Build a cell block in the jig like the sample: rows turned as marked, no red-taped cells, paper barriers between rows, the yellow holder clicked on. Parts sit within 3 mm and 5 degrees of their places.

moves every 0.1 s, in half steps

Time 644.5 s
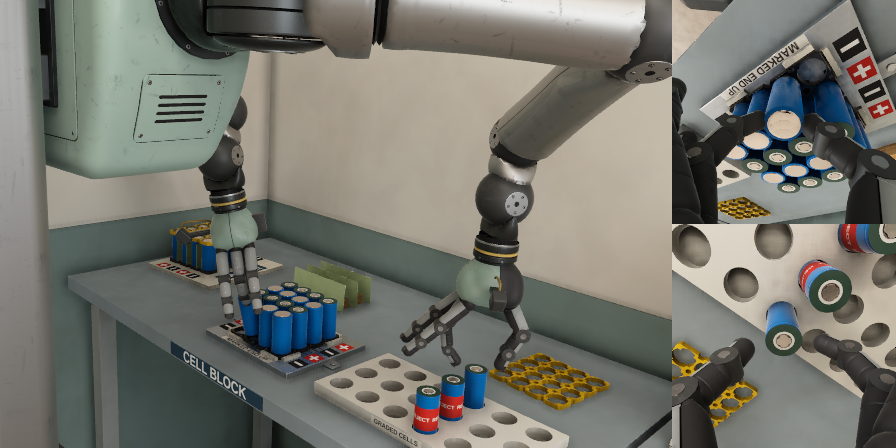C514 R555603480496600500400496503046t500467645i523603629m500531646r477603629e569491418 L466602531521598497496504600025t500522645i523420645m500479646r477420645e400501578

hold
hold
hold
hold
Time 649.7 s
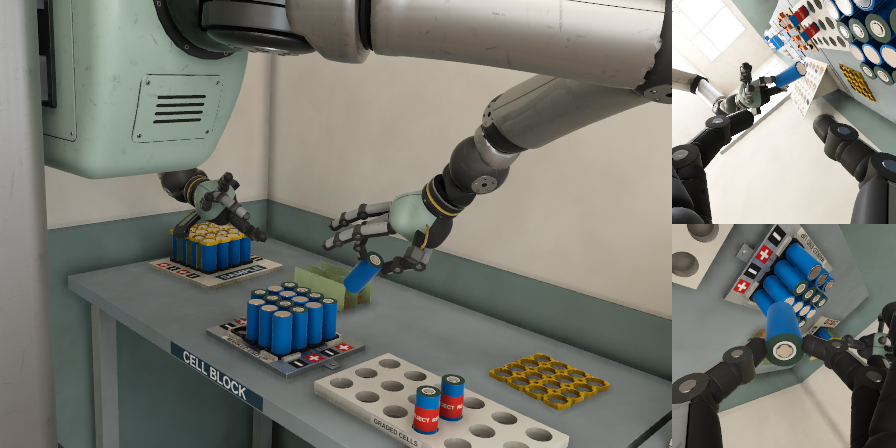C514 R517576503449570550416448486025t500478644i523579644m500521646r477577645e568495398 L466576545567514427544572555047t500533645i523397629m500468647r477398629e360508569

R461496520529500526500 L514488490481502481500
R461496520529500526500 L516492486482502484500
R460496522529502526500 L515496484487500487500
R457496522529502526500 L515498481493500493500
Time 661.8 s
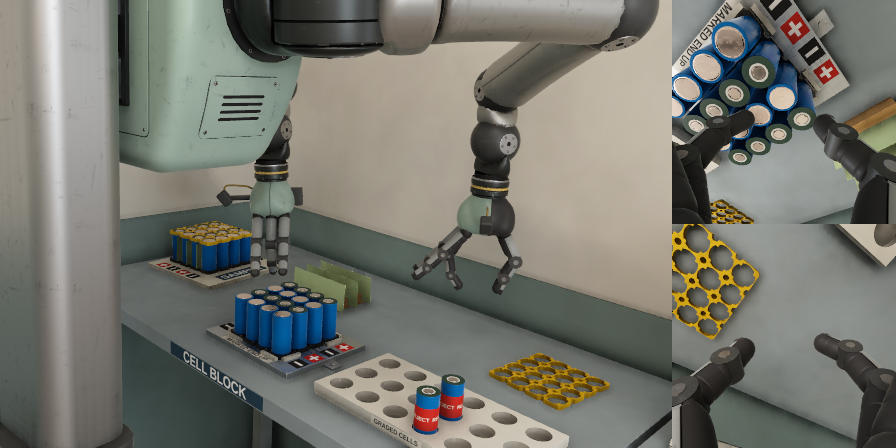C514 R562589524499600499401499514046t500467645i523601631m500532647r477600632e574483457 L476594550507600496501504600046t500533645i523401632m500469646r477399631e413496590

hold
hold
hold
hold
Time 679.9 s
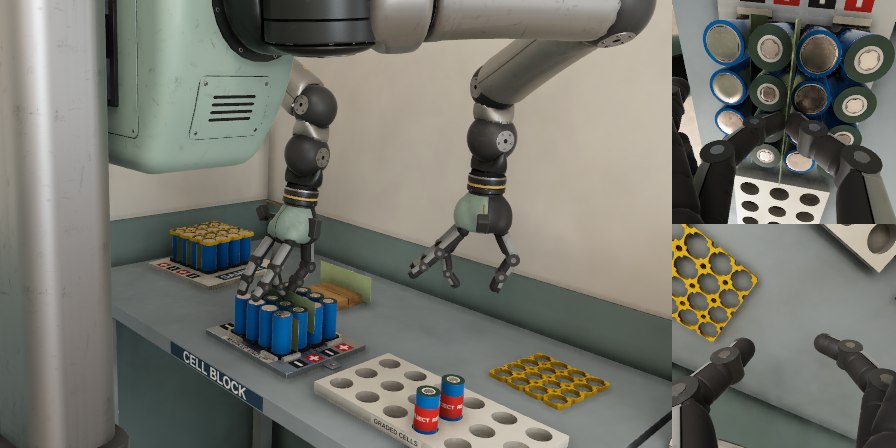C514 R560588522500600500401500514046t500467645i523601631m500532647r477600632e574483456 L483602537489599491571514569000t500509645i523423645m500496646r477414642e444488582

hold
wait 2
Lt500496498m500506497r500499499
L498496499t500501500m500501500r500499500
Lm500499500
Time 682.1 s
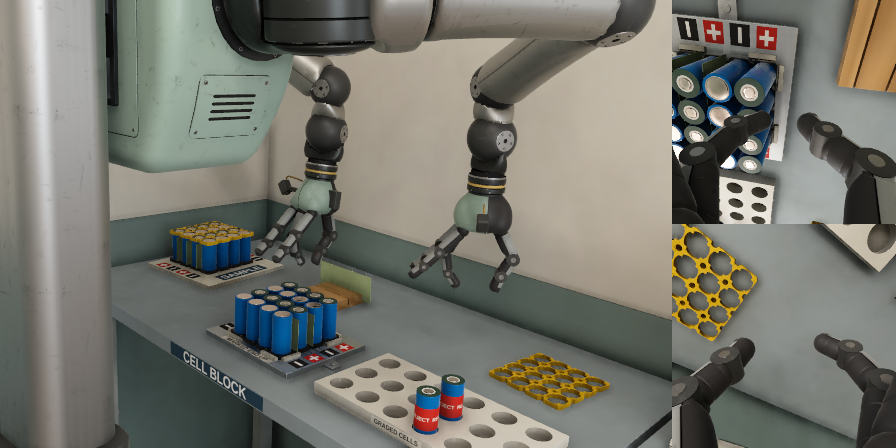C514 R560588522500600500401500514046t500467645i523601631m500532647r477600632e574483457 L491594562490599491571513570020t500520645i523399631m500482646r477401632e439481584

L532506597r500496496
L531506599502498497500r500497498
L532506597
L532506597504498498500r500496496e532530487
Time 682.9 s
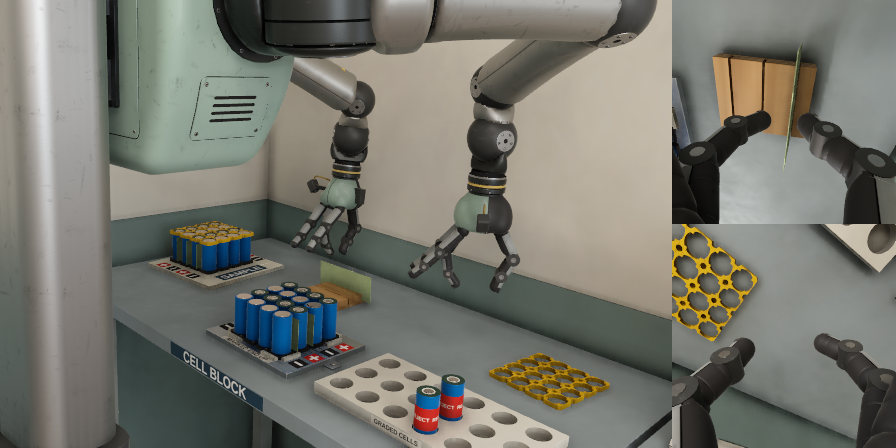C514 R560588522500600500401500514046t500467645i523601631m500532647r477600632e574483456 L505602603493599492569510571020t500520645i523399631m500482646r477398629e450492578

L501536510e524544482
L499520502e515524488
hold
hold
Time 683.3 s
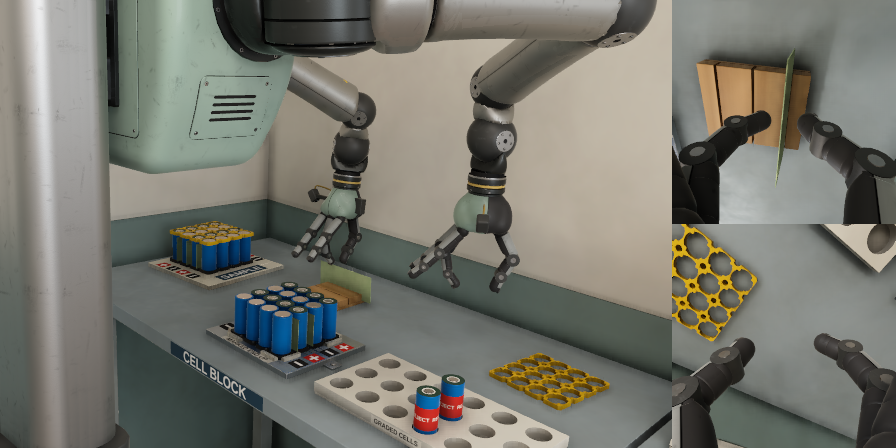C514 R560588522500600500401500514046t500467645i523601631m500532647r477600632e574483456 L505606603493600493570510571020t500520645i523399631m500482646r477398629e453497576

hold
hold
hold
L514506478t500497500i500498498m500503500
L527514463t500495500m500505500
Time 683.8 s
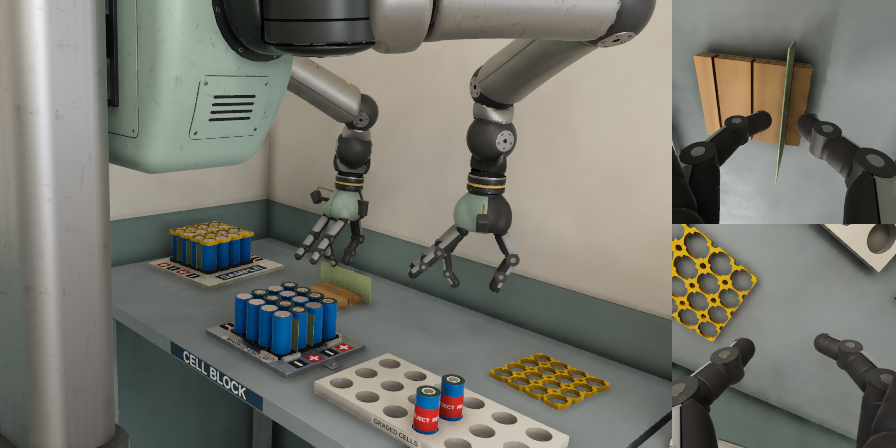C514 R560588522500600500401500514046t500467645i523601631m500532647r477600632e574483456 L508607601493600493569510571018t500519645i523400631m500483647r477398629e454497575

L520516470
L505512489t500495500m500505500
L497508498t500495500m500505500
Lt500495500m500505500
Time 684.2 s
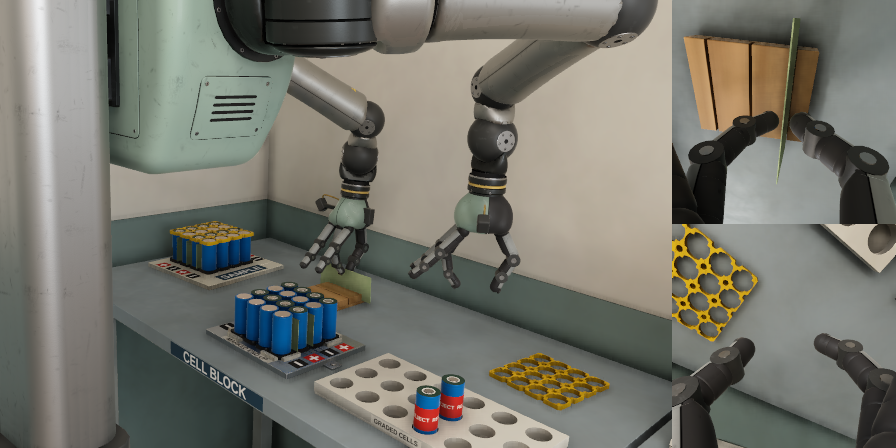C514 R560588522500600500401500514046t500467645i523601631m500532647r477600632e574483456 L510610598493600493569510571008t500514645i523400632m500488647r477398629e456500573

Lt500495500m500505500
Lt500495500m500505500
Lt500495500m500505500
Lt500499499m500503499
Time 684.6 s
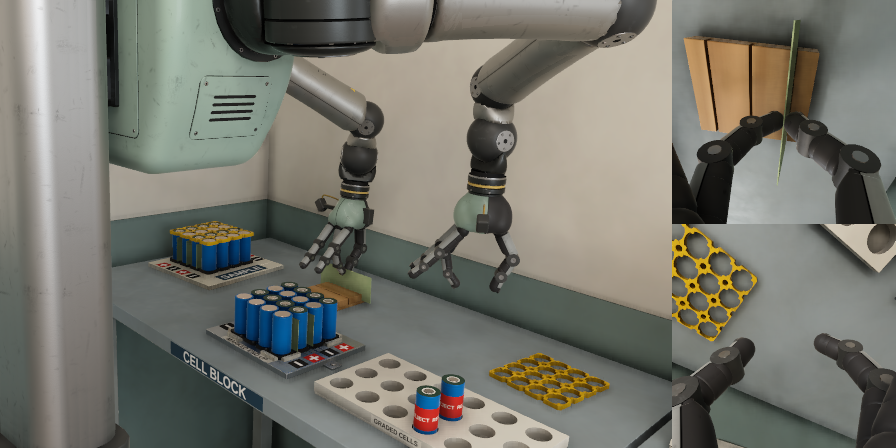C514 R560588522500600500401500514046t500467645i523601631m500532647r477600632e574483456 L510610598493600493569510571000t500509645i523400632m500493647r477398629e456500573

L497496498t500496498i500499499m500507496r500503502
L497490498t500493496i500502502m500512493r500506505
L497468498t500492496i500506505m500512494r500506505
L497444498i500507505r500506505
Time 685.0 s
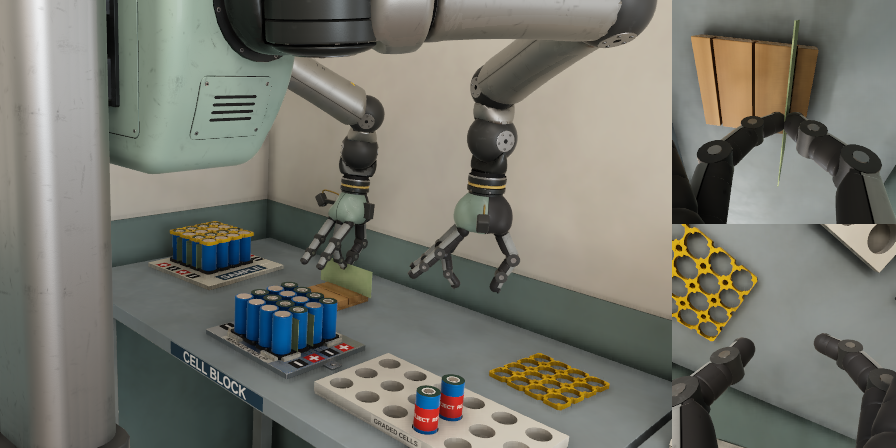C514 R560588522500600500401500514046t500467645i523601631m500532647r477600632e574483456 L510606598493600493570510571000t500508644i523404635m500495646r477403634e455498574

L495416497i500507505r500506505
L488402492501500503500i500505504r500507505
L462418478506500506500i500507504r500507504
L433444459508502510500r500507504
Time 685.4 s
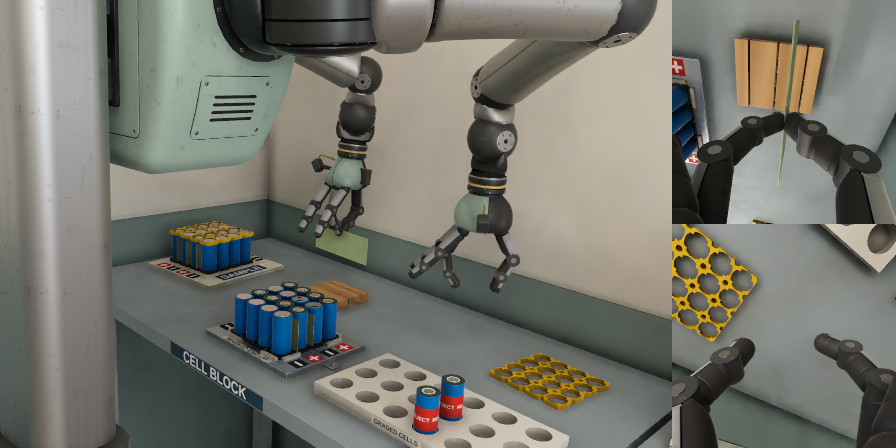C514 R560588522500600500401500514046t500467645i523601631m500532647r477600632e574483456 L504588595490599496569509571000t500508644i523412640m500495646r477411639e448484579

L413472451511502512500r500507504
L406488446515502514500i500505503r500507504
L404496442514502516500i500505503r500507504e466478511
L407494442514502516500e482464502
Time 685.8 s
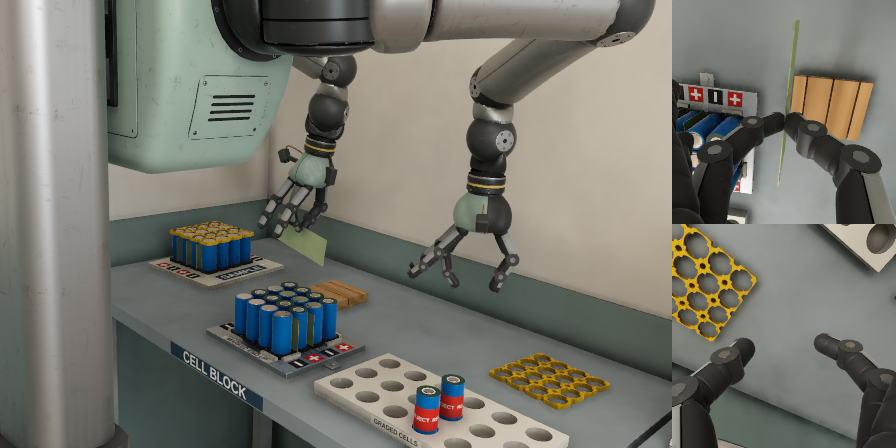C514 R560588522500600500401500514046t500467645i523601631m500532647r477600632e574483456 L484585584481598507570509571000t500508644i523418644m500495646r477419644e436478584

L407494442512500515500i500502501r500504502e488470500
L408496443510500514500e483486504
L422508447506500509500e484502506
L440518456
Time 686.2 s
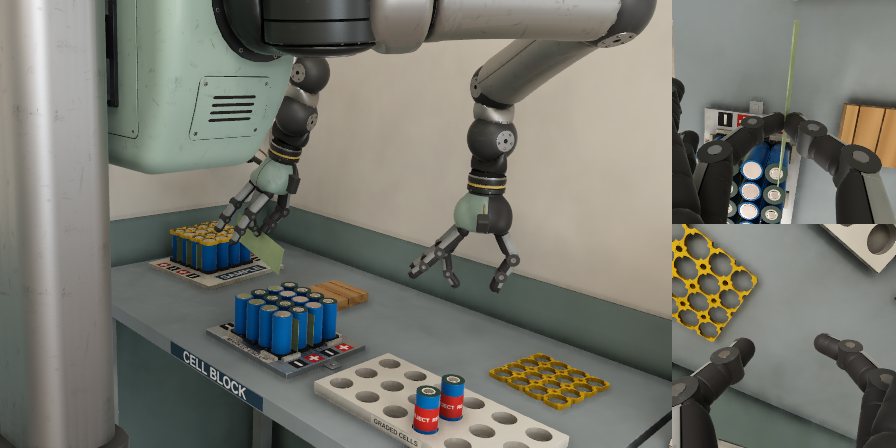C514 R560588522500600500401500514046t500467645i523601631m500532647r477600632e574483456 L466586572473595514569509572000t500508644i523419644m500495646r477421645e432474585

L469528468
L493532478
L502520489
L502506494
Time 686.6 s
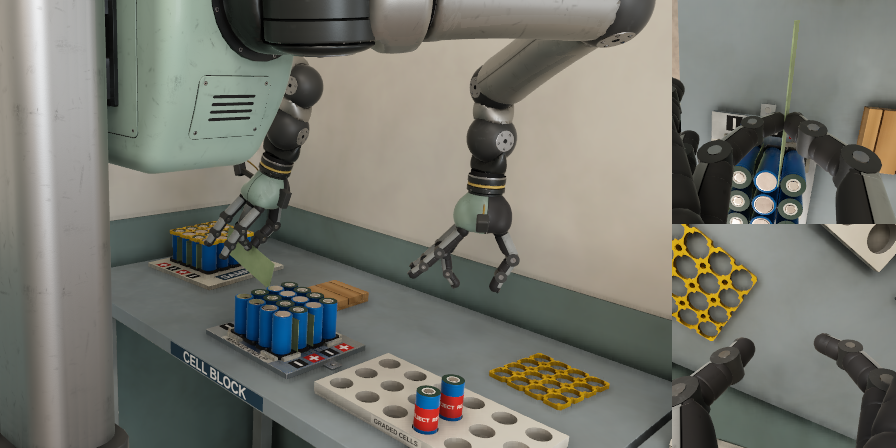C514 R560588522500600500401500514046t500467645i523601631m500532647r477600632e574483457 L464591569473595514569509572000t500508644i523419644m500495646r477422645e433478586

hold
hold
L507502493499500504500
L517506485498500506500
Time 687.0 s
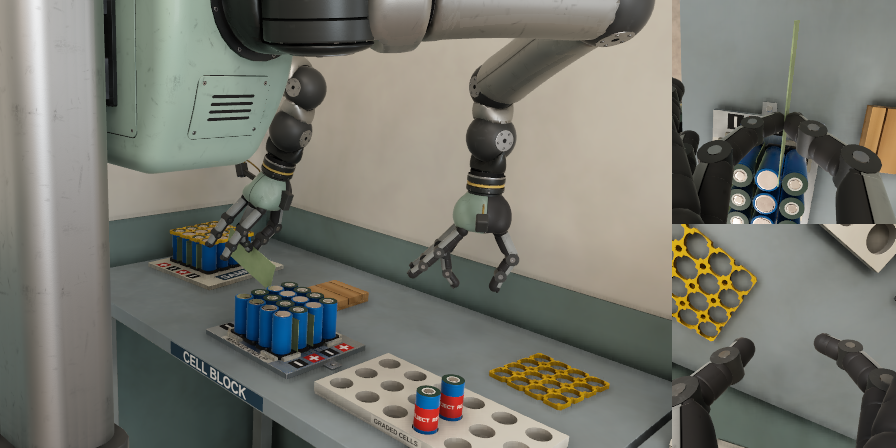C514 R560588522500600500401500514046t500467645i523601631m500532647r477600632e574483456 L465592568471595513569511572000t500508644i523419644m500495646r477422645e435478585

L524508478
L527508470
L529508466
L530508465498500496500
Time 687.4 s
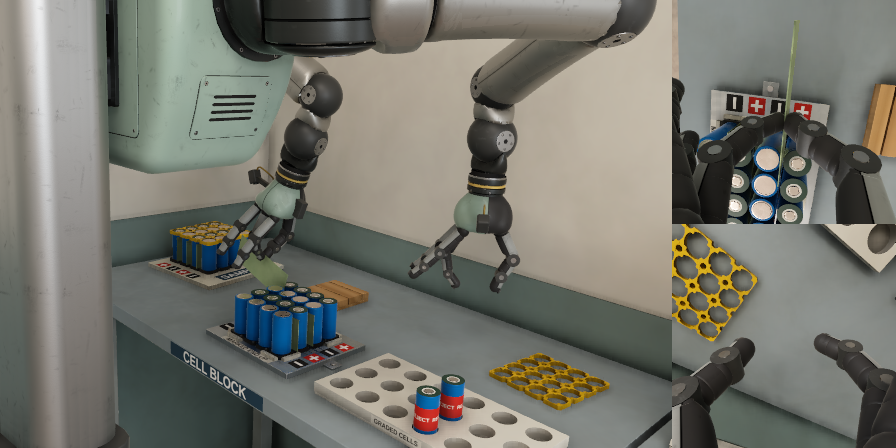C514 R560588522500600500401500514046t500467645i523601631m500532647r477600632e574483457 L471594562470595513569512572000t500508644i523419644m500495646r477422645e442481582

L533508464496500495500
L534508462494500494500
L534510462491500492500
L533512464490500489500e513510492
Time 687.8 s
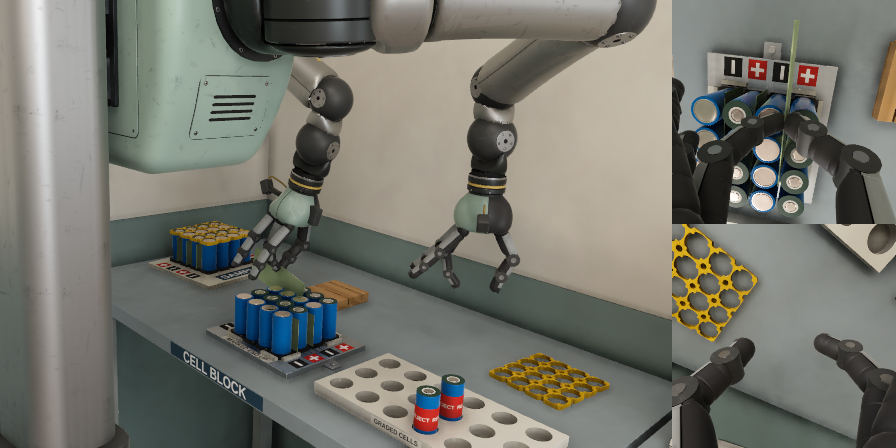C514 R560588522500600500401500514046t500467645i523601631m500532647r477600632e574483456 L479596553475597508569512571000t500508644i523419644m500495646r477422645e447484580

L533514464489500488500
L530514465487500487500
L527514470487500487500
L522512474487500487500
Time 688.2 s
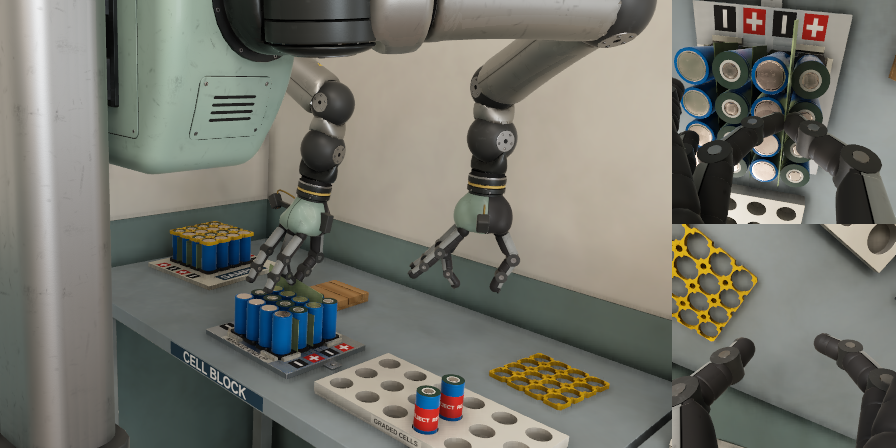C514 R560588522500600500401500514046t500467645i523601631m500532647r477600632e574483456 L486600547483599500570512570000t500508644i523419644m500495646r477422645e447487580

L518510480489500488500
L511508486492500490500
L505504492494500494500
L502502494
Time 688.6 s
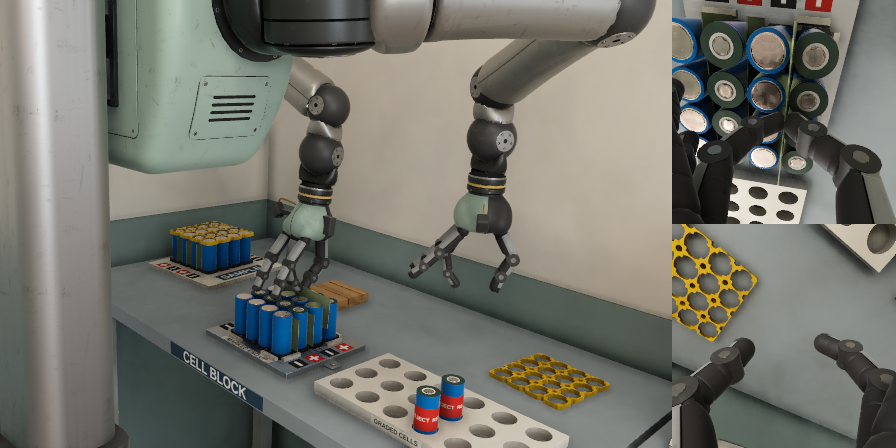C514 R560588522500600500401500514046t500467645i523601631m500532647r477600632e574483456 L489602544490599493571512569000t500508644i523419644m500495646r477422645e445490581

hold
hold
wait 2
Rt500497501m500503501
Rt500486503m500514503
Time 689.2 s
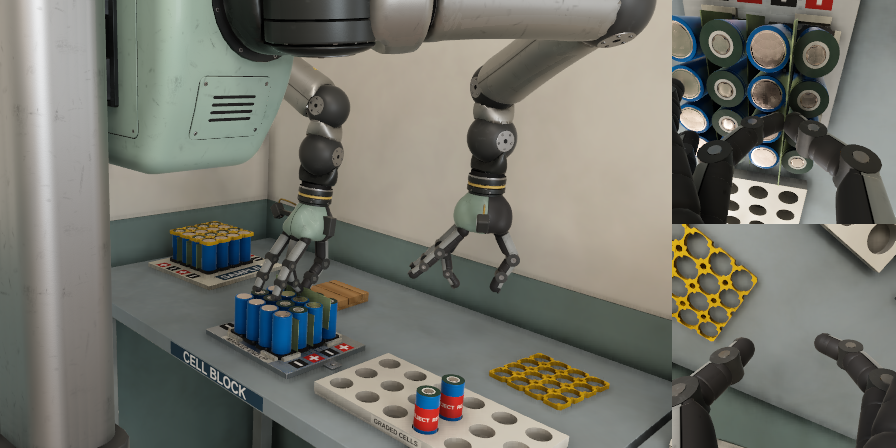C514 R560588522500600500401500514049t500466646i523601631m500533647r477600632e574483456 L489602543490599493571512569000t500508644i523419644m500494646r477422645e444490581

Rt500474504m500529503
Rt500464500m500536499
Rt500468497m500529497
hold
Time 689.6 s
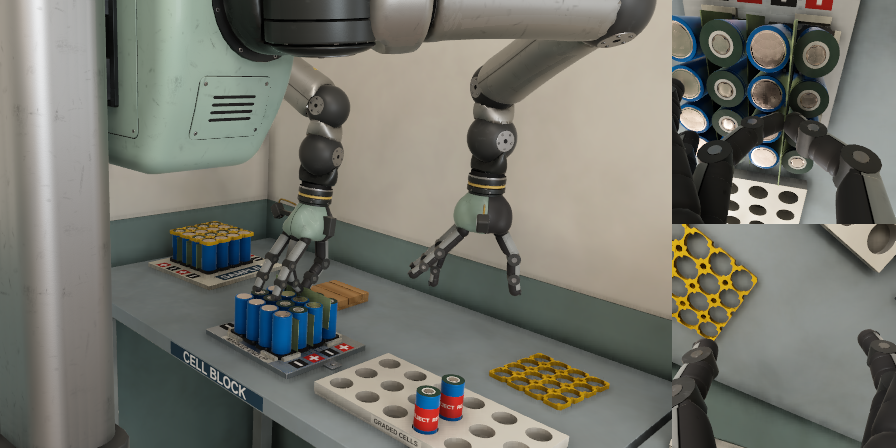C514 R560588522500600500401500514120t500432647i523601631m500570648r477600632e574483456 L489602543490599493571512569000t500508644i523419644m500494646r477422645e444490581

hold
Rt500495498 Lm500511495
Ri500502498r500503497 Li500501500m500509496r500501500
R501500498t500502499m500497499 L498498499t500497498m500504498
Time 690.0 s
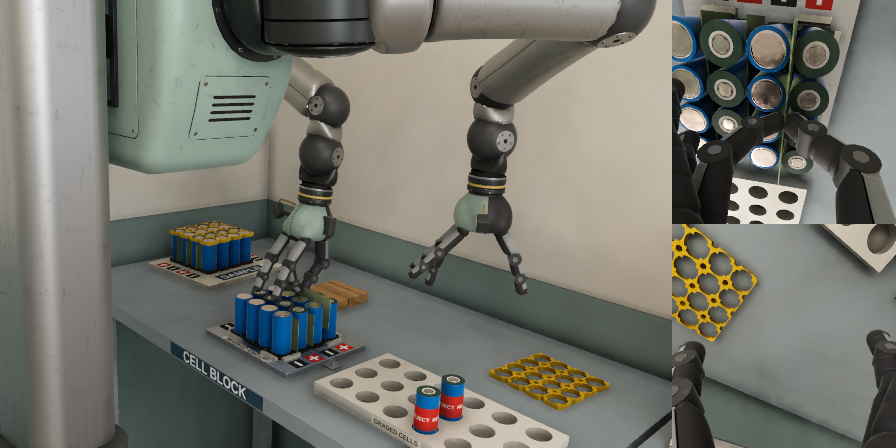C514 R560588522500600500401500514126t500426645i523601631m500573647r477599632e574483456 L489602543490599493571512569000t500508644i523420644m500494646r477422645e444490581

R506500494t500506500m500493500 L498496499t500501500i500499500m500499500r500499500
R510502492t500509500i500502498m500490500 Lt500502500i500499500m500499500r500499500
R513502492t500510500m500490500 Lm500499500
R515504491t500509500m500490500 Lt500502500m500499500
